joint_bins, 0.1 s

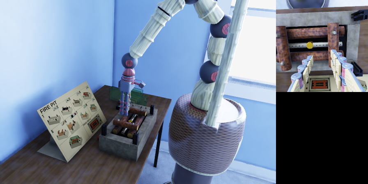R joints -28 1 41 108 1 30 18, 412 207 212, 1 1 -100, -15 99 1, 44. Torso joints 285. Base. Camera -62 1087 793, 38 -82 -43, -89 -45 8

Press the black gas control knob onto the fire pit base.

138 131 127 125 128 130 121 91 128 128 128 128
